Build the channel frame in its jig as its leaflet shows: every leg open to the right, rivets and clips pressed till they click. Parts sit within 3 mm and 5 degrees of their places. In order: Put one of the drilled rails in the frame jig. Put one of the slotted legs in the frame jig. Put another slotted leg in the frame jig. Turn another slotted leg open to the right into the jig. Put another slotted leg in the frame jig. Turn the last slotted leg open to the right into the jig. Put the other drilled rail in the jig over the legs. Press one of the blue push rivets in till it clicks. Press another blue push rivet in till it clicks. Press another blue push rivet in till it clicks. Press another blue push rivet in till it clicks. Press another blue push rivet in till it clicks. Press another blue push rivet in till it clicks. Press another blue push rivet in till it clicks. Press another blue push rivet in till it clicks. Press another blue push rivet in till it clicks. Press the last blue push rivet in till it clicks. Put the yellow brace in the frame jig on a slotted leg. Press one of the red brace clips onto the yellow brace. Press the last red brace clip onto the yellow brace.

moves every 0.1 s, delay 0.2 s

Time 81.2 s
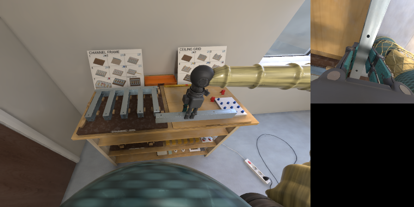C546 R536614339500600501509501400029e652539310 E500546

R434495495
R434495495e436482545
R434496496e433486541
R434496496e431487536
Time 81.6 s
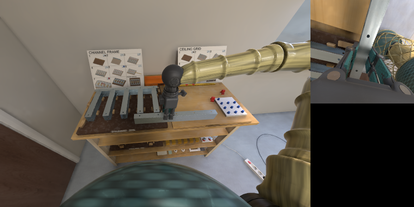C546 R507612336500600500510500400029e626530332 E500546

R434496495
R434495495500500500500
R434495496
R435495496e431495518
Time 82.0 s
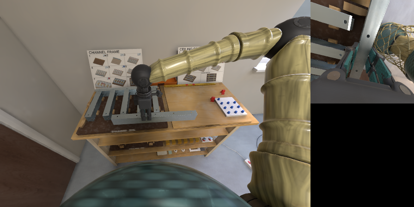C546 R479612334500600499509499400029e596524346 E500546

R438496495500499500500
R442496496
R451497497500500500500
R462500498
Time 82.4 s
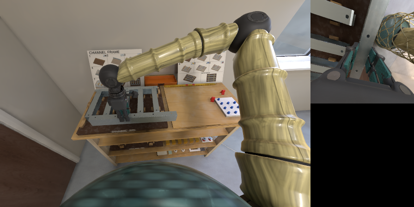C546 R452611332500600499510499401029e568523352 E500546

R476504499
R487506500
R495503500
hold
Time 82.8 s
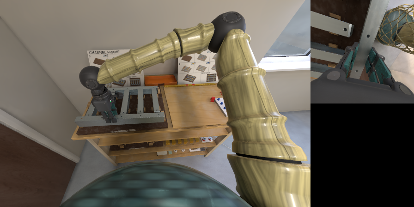C546 R440613331499600499510499400029e555524353 E500546

hold
R500506501499500497500
R500514501498499495500
R499516502499499496500
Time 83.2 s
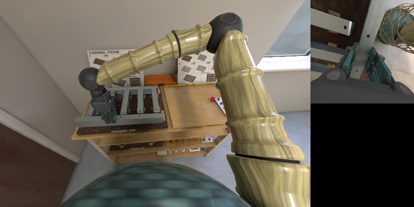C546 R439615331500600498510498400029e554525354 E500546

R499512503
R500506506
R500502511
R499499514
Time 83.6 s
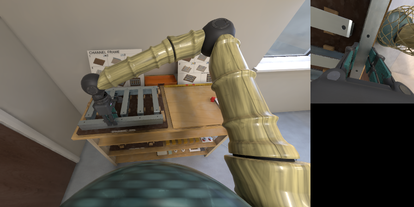C546 R439621333503600497511497401029e551528355 E500546

R499499514
R499499514
R499499513
R499499513
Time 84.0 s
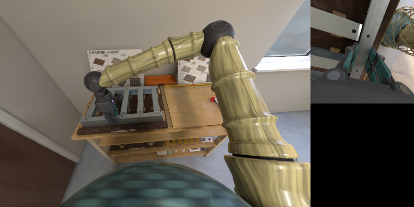C546 R438621339503600497511497401029e552529355 E500546

R499499512
R499499510500500499500
R499499508
hold
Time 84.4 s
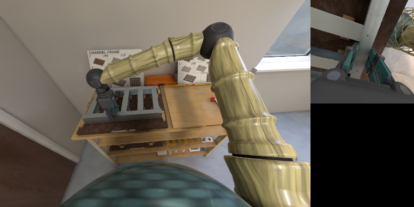C546 R438621344503600497511497401029e552530356 E500546

R500500501
hold
hold
R500501500500500500516
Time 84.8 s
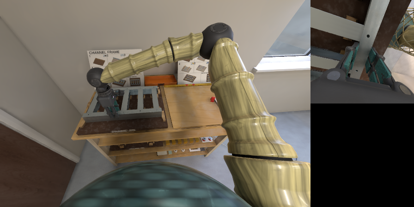C546 R438621346503600498510497401029e552531356 E500546

hold
R500500500
hold
hold
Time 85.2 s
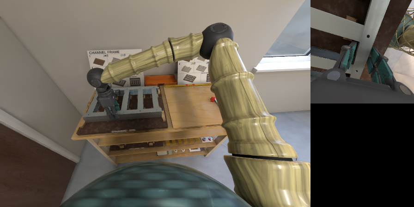C546 R438621346503600498510497401045e552531356 E500546

hold
R500494500
R500483500
R506478501
R517481503
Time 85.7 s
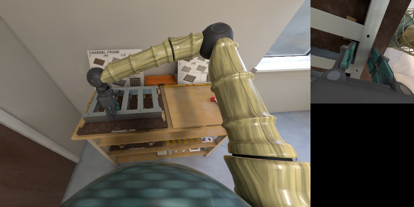C546 R438619346503600497510497401045e553529355 E500546

R532487507500500500497
R547493512
R557496514e558503494
R562498514
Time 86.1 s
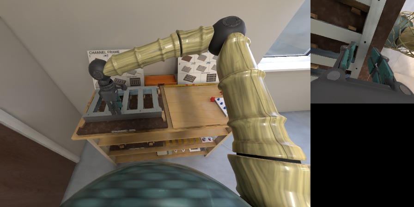C546 R448612348503600498510498401042e567526353 E500546

R563500514500500500497
R563500514
R563500514
R563499515e560509477
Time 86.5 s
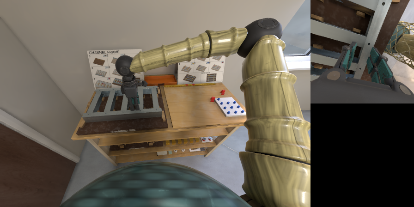C546 R475611354502600498510498401039e595528347 E500546

R563499515501501500496e558511474
R563500515e556511471
R563500515e553511469
R563500514e551512467
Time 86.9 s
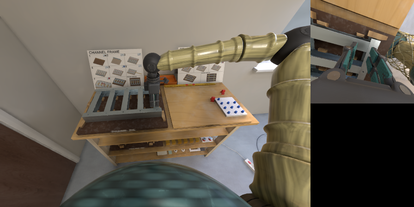C546 R503611361501600499510499400035e622532336 E500546

R563500515500500499497e547513466
R563500515e544514465
R563500515e541515464
R563500515500500500500
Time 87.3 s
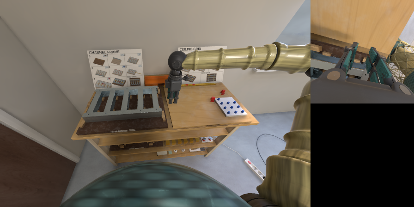C546 R530611368501600499510499400032e643538321 E500546

R563500515501500500497
R563499515
R562499515
R562500515
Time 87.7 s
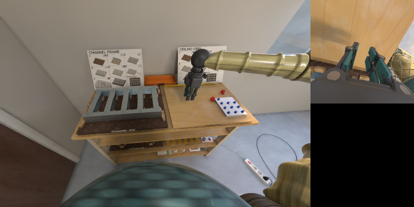C546 R558611374500600500510500400029e659545304 E500546

R563500515501500499496e521517470
R563500515501500500500e519517471
R561503515e515513475
R557507514e513513478
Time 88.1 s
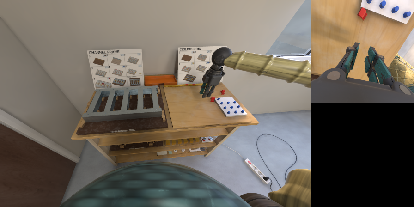C546 R586611381500600501510501400025e669552290 E500546

R547512512
R535518509
R522520506
R510518503
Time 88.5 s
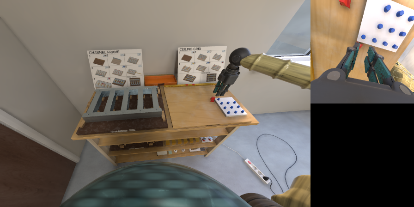C546 R609615386500600500510500400025e673557283 E500546

R502512501
R499505500
hold
hold
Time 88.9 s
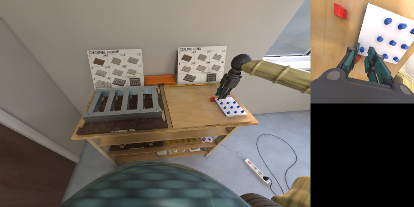C546 R613622387500600501510500400025e673559282 E500546

hold
hold
hold
R498499500
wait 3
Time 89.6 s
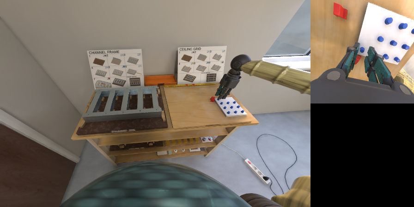C546 R613622387501600501510501400025e673559282 E500546

R499506500
R499513500
R499515500
R500512500
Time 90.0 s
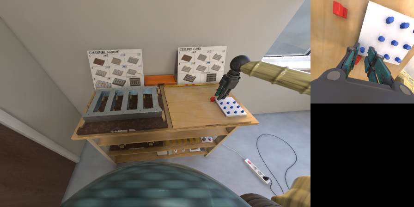C546 R613625387501600501510501400025e673559283 E500546

R500507500
hold
R499500499
R499500499500500500475
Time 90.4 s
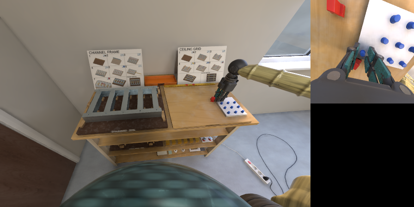C546 R613628388501600501510501400025e673560283 E500546

hold
hold
R499500500
hold
